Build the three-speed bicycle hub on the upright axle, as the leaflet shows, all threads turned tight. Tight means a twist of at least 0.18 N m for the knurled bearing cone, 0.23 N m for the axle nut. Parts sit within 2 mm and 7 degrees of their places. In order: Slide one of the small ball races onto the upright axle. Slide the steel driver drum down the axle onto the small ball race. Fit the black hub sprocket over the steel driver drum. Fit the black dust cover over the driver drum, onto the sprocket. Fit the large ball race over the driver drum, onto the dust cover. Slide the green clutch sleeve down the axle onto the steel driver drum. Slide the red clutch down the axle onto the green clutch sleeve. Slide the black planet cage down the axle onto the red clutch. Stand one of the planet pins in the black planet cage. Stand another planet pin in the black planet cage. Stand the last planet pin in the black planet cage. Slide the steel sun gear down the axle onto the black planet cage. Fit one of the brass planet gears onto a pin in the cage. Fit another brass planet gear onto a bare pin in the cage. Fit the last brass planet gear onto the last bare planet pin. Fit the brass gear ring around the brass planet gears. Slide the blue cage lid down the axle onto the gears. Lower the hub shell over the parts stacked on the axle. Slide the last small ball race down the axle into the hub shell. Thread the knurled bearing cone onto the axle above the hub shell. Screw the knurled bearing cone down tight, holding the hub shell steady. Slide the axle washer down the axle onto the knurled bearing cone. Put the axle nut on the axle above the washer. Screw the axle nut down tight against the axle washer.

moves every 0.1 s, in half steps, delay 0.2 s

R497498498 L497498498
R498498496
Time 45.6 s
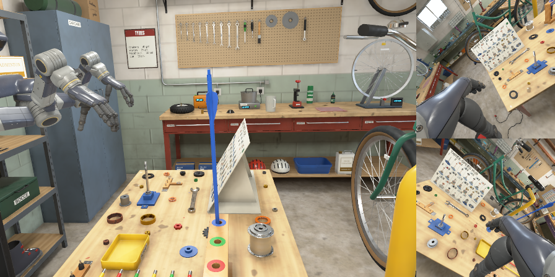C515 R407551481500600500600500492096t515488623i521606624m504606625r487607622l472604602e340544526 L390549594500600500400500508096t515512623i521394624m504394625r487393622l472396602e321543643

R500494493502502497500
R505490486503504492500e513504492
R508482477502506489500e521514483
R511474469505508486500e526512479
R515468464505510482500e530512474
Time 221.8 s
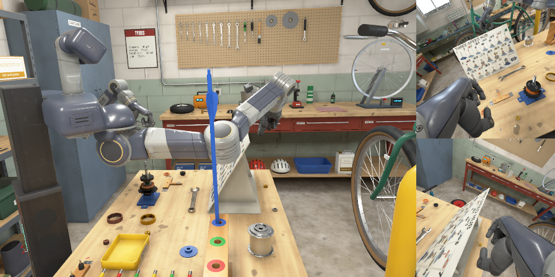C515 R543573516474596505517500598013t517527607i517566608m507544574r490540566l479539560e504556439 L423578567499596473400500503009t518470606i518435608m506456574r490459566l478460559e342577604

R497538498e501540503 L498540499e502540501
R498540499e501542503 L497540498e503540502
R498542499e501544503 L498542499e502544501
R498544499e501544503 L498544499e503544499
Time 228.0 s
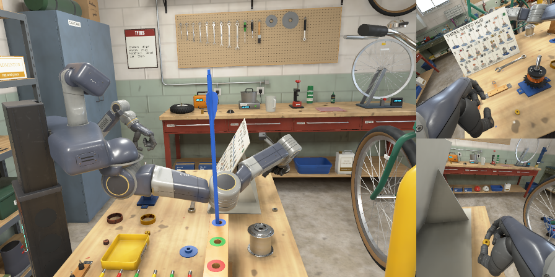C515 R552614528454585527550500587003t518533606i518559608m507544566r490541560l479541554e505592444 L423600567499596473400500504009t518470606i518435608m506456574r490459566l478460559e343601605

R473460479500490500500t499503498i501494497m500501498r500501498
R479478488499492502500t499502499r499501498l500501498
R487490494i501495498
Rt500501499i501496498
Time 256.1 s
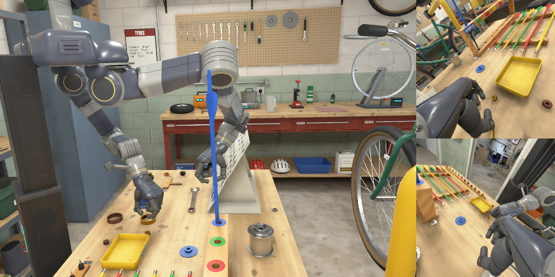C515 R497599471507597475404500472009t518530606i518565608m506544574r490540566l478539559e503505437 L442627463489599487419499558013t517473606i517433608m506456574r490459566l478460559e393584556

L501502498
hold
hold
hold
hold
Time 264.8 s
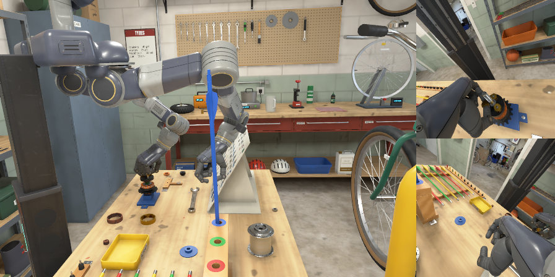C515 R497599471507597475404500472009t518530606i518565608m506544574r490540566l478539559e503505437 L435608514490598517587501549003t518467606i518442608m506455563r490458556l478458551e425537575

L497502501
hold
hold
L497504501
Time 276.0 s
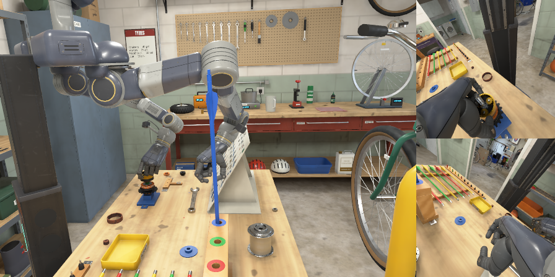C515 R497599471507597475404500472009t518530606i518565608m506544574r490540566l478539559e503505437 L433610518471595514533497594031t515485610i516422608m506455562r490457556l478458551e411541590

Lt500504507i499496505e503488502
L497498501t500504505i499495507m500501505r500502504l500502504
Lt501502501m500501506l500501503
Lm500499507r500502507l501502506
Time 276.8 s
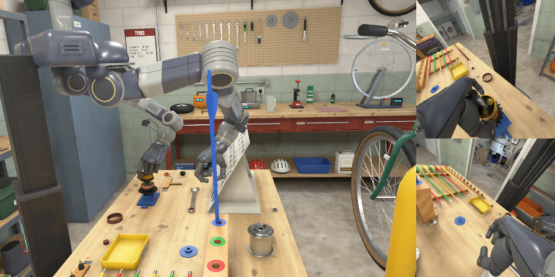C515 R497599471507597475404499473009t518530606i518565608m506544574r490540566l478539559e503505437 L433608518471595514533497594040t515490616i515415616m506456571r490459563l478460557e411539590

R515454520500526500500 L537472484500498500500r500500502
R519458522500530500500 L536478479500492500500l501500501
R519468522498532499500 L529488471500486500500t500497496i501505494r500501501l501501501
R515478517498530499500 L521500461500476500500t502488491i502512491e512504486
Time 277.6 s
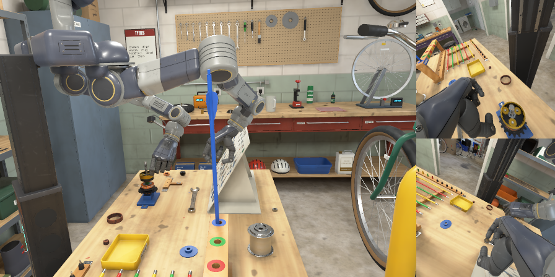C515 R503586479498597474400500507009t518530606i518565608m506544574r490540566l478539559e502502434 L444603506468595507513497599023t517480607i517427608m506456574r490460566l479461559e418538585

L516514448499464497500t500502500i500501500m500500501r500500501
L516514448499464497500t501498499
L516514448498464499500t500497500m500500501r500500501e511506483
L518516449498464499500i500502499e514500483
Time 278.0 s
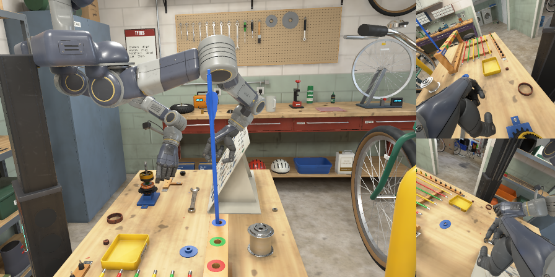C515 R504586479498597474400500508009t518530606i518565608m506544574r490540566l478539559e502502434 L448606494468595498485497599021t517480606i517431607m506456574r490460566l479461559e419540582

L518516449498464499500t500495499i501506498m500500497r500500497l500499498e519496479
L518518449500466500500t500499500i500499500m500500499r500499500l500500501
L520518449499466497500i500498501m500500501l500500501
L523522448499464497500m500500502r500500501
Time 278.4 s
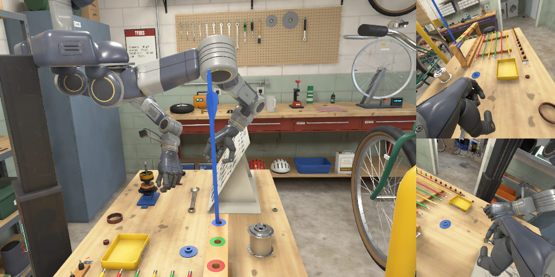C515 R504586479498597474400500508009t518530606i518565608m506544574r490540566l478539559e502502434 L453610482469595489459498591015t517475606i518434607m506456573r490460565l479461558e422540578

L524526446501464498500
L531530446499464497500e535486441
L536534443499464497500e532496432
L538534436499464497500e524512429
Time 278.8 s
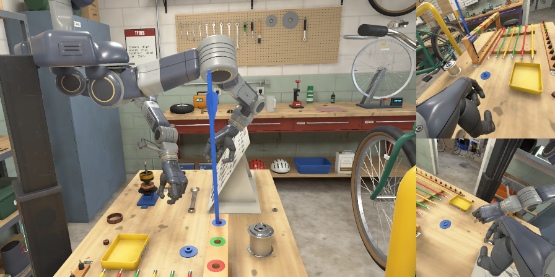C515 R504586479498597474400500508009t518530606i518565608m506544574r490540566l478539559e501502434 L459616470474595482437497577017t517476606i517431608m506456575r490460566l479461560e429538569

L537530428499464497500e512534429
L536524425499462497500e503550425
L534520424499462497500e496550420
L529516428499466497500e493542421
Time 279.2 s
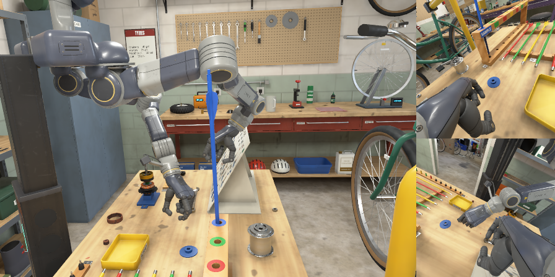C515 R504586479498597474400500508009t518530606i518565608m506544574r490540566l478539559e502502434 L468623455481595475418499558017t517476606i517431608m506456575r490460566l479461560e434541553

L524512436499472497500e493528425
L517508454501478498500
L509504472501486498500
L505502489499492497500
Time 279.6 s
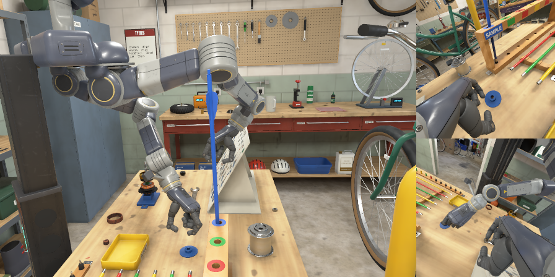C515 R504586479498597474400500508009t518530606i518565608m506544574r490540566l478539559e502502434 L474626439488595471407499538017t517476606i517431608m506456575r490460566l479461560e433549536

hold
hold
hold
L499506494
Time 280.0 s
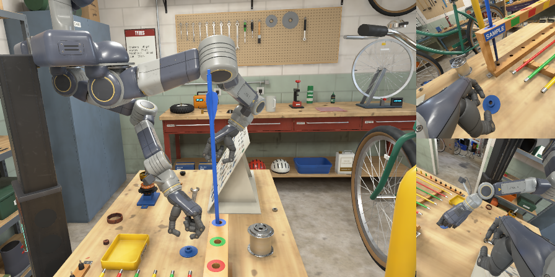C515 R504586479498597474400500508009t518530606i518565608m506544574r490540566l478539559e502502434 L476627437490595470406500533017t517476606i517431608m506456575r490460566l479461560e432551531

L503516488
L506526485
L508530484501500498500
L505528489
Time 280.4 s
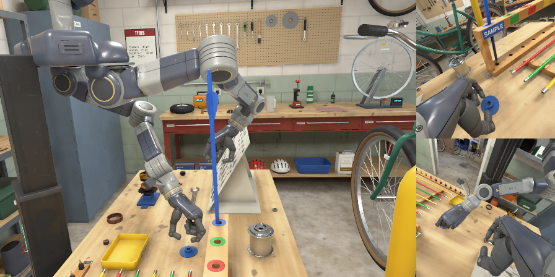C515 R504586479498597474400500508009t518530606i518565608m506544574r490540566l478539559e502502434 L477630435490595470406500533017t517476606i517431608m506456575r490460566l479461560e432551528

L499522497
L496512502500500500500
hold
hold
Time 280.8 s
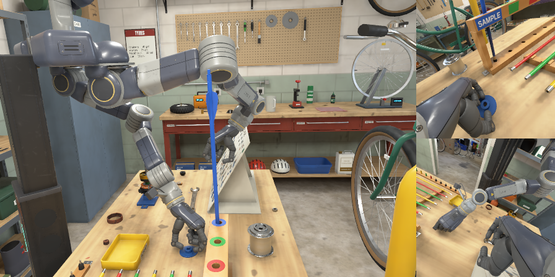C515 R504586479498597474400500508009t518530606i518565608m506544574r490540566l478539559e502502434 L478635433490595471406500533017t517476606i517431608m506456575r490460566l479461560e430554523

Lt500496500i500504500
Lt500495500i500505500
Lt501496500i501505500
Lt501497500i501505500
L497498501i501505500
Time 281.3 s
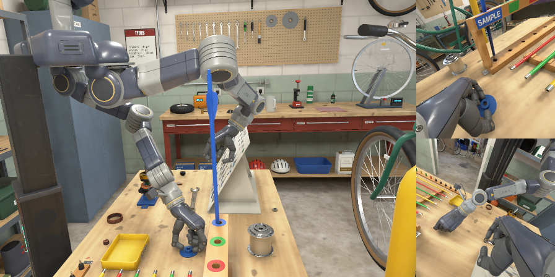C515 R504586479498597474400500508009t518530606i518565608m506544574r490540566l478539559e502502434 L478636433490595471406500533013t517473606i517434608m506456575r490460566l479461560e430554523

Lt500498500i500503500
Lt500501499i500502498m500500499
Lt500497498i501504497m500500497r500500498l500500498
Lt500494497i501507496r500500497l501500497
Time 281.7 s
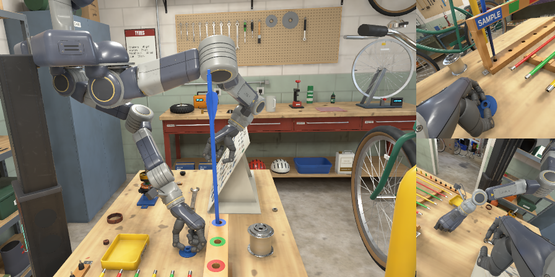C515 R504586479498597474400500508009t518530606i518565608m506544574r490540566l478539559e502502434 L478635433490595471406500533009t518471607i518438609m506456575r490460566l479461560e430554523

Lm500500497
Lt500493497i501508497m500500497r500500497l501499497
Lm500500497r500500497
Lm500500497l501500498
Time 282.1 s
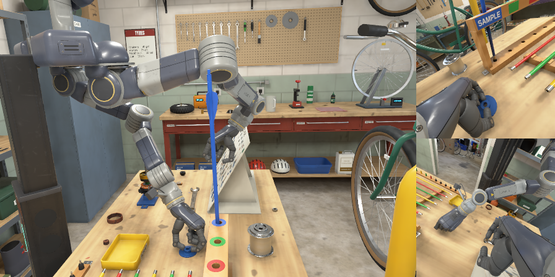C515 R503586479498597474400500508009t518530606i518565608m506544574r490540566l478539559e502502434 L478635433490595471406500533008t518470606i518438608m506456571r490460563l479461557e430554523

Lm500500497r500500497l500500498
hold
L497498501m500500497r500499497l500500498
L497490501
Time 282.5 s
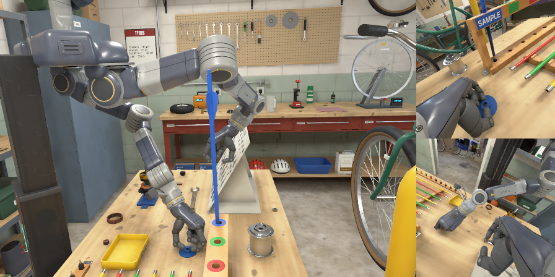C515 R503586479498597474400500508009t518530606i518565608m506544574r490540566l478539559e502502434 L478635433490595471406500533008t518470607i518438608m507456567r490460560l479460554e430554523

L496480502m500500497r500499498l500499498
L494470508500504500500
L494464520500508500500e516478533
L490458537500514500500i502509496m500499499r500499499l500499499e519472554
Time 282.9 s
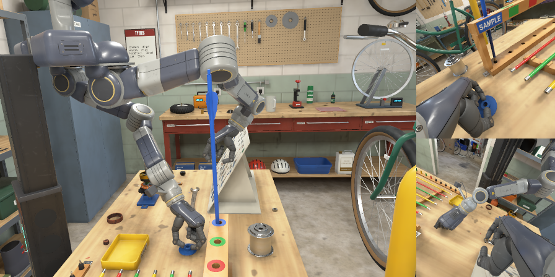C515 R504586479498597474400500508009t518530606i518565608m506544574r490540566l478539559e502502434 L478633433490595471406500533008t518470607i518438608m507456564r490459557l479460552e430553524

L486450553500520500500e517468574
L480444569500526500500e514460589
L475442577500530500500r499498499
L470444584502534501500
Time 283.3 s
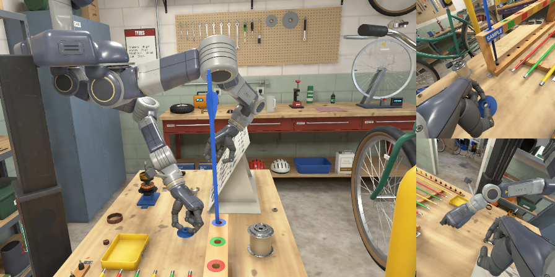C515 R504586479498597474400500508009t518530606i518565608m506544574r490540566l478539559e502502434 L476623443487595472411501545008t518470607i519438608m507455563r490458556l478459551e434548536

R496498499 L466448586501534503500
L463456586499536502500
L461462587500536500500e468486587
L458468587500536500500e458498583
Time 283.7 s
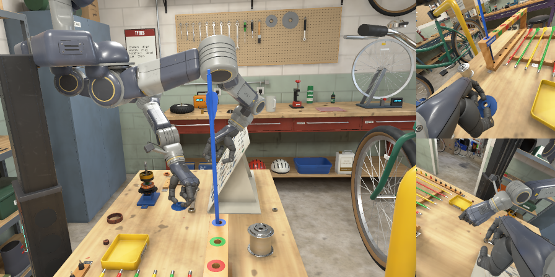C515 R503586479498597474400500508009t518530606i518565608m506544574r490540566l478539559e502502434 L470611461480595477424500565008t518470607i519438608m507455563r490457556l478459551e434538557

L456474591501536503500e450512577
L454474590501536503500e445516571
L452474588499534502500e445510564
L453472587499532502500e444506558
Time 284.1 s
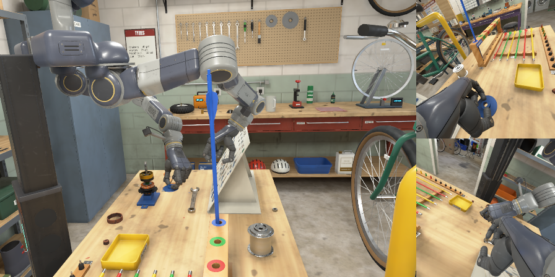C515 R503586479498597474400500508009t518530606i518565608m506544574r490540566l478539559e502502434 L461605482475595483444500583008t518470607i519438608m507455563r490457556l478459551e425537576

L453470587500530500500e445498552
L453468587500528500500e449488547
L455464585499526502500
L458466576501524503500
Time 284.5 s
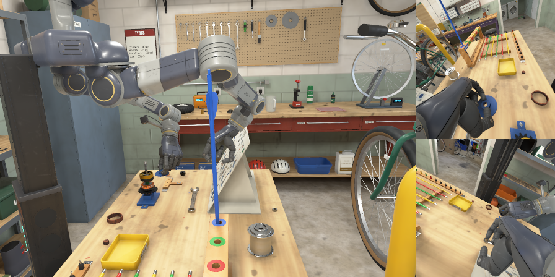C515 R503586479498597474400500508009t518530606i518565608m506544574r490540566l478539559e502502434 L451599501472595489464500593008t518470607i519438608m507455563r490457556l478459551e412538590

L465472563502520501500
L475478544500512500500
L484484528500508500500e485488512
L491492513
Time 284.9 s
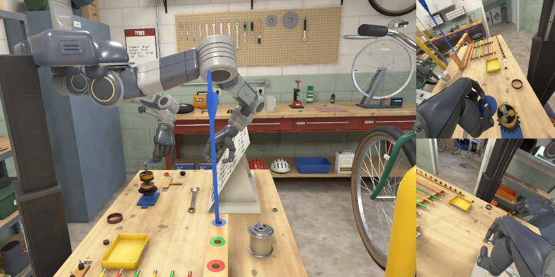C515 R503586479498597474400500508009t518530606i518565608m506544574r490540566l478539559e502502434 L443593517470595494479500598008t518470607i519438608m507455563r490457556l478459551e401536598

hold
hold
hold
L491500499501500503500
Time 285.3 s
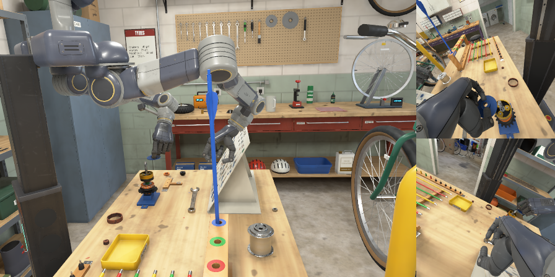C515 R503586479498597474400500508009t518530606i518565608m506544574r490540566l478539559e501502434 L442591519470595494482500598008t518470607i519438608m507455563r490457556l478459551e399534600

L482502498
L470502494501500503500
L463502494501500503500
L469504496501500503500
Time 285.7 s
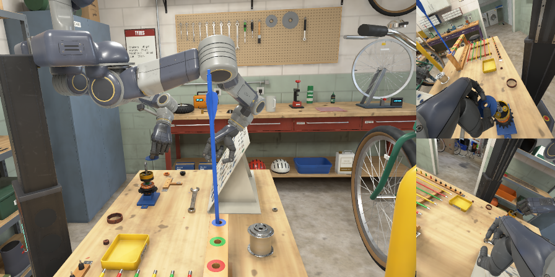C515 R503586479498597474400500508009t518530606i518565608m506544574r490540566l478539559e501502434 L438592519468595495482499598008t518470607i519438608m507455563r490457556l478459551e398534600

L478504497
L487506498
L494508498
L497508498
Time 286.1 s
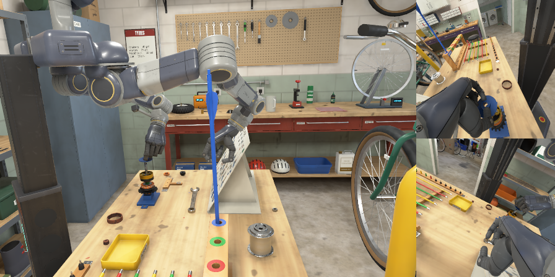C515 R503586479498597474400500508009t518530606i518565608m506544574r490540566l478539559e502502434 L433593518467594495482499598008t518470607i519438608m507455563r490457556l478459551e395535601

L498508499
L497508501e504498498
L497506501
L497504501
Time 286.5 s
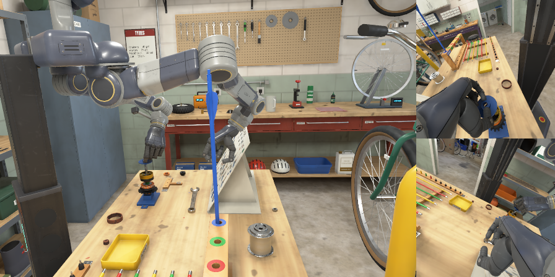C515 R503586479498597474400500508009t518530606i518565608m506544574r490540566l478539559e502502434 L434595518467594495482499598008t518470607i519438608m507455563r490457556l478459551e395536601

hold
hold
hold
L497506501
L497516501
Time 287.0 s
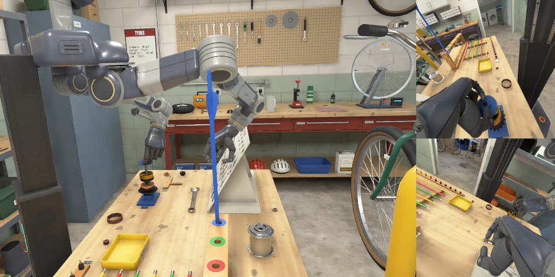C515 R503586479498597474400500508009t518530606i518565608m506544574r490540566l478539559e502502434 L433596518467594495482499598008t518470607i519438608m507455563r490457556l478459551e396536601

L497528501
L497534501
L496532499
L497526501
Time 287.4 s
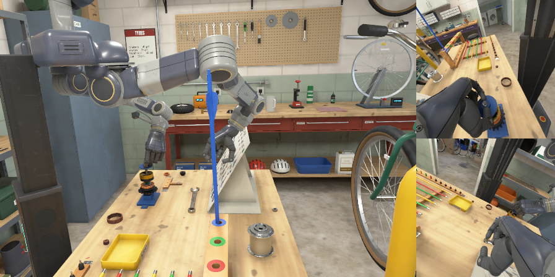C515 R503586479498597474400500508009t518530606i518565608m506544574r490540566l478539559e502502434 L433601518467594495482499598008t518470607i519438608m507455563r490457556l478459551e395538601

L497518501
L498512499t501495498i501507497e503500499
Lt500498499i500503499
Lt500501500i500499500
